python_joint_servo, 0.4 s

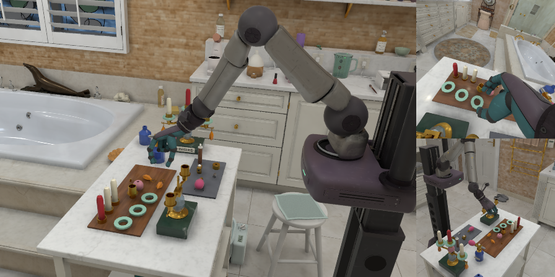R joints -6 50 -27 104 -68 -35 91, 606 -49 992, 7 34 -94, 98 -20 0, 39, tips 15 20 124, 23 74 125, 6 74 125, -10 40 66, -22 39 60. Torso joints 821. Base. Camera 311 981 1602, 12 -89 -44, -99 -15 4
arm.servo_j([-0.110, 0.865, -0.479, 1.807, -1.181, -0.615, 1.580])
arm.gripper.move(0.039)
arm.move_thumb(0.015, 0.020, 0.124)
arm.move_index(0.023, 0.074, 0.125)
arm.move_middle(0.006, 0.074, 0.125)
arm.move_ring(-0.010, 0.040, 0.066)
arm.move_little(-0.022, 0.039, 0.060)
torso.move(0.821)
base.move(0.000, 0.000, 0.000)

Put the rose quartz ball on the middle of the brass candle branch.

arm.servo_j([0.029, 1.128, -0.437, 1.504, -1.105, -0.600, 1.729])
arm.gripper.move(0.038)
arm.move_thumb(0.015, 0.019, 0.124)
arm.move_little(-0.021, 0.039, 0.060)
torso.move(0.820)
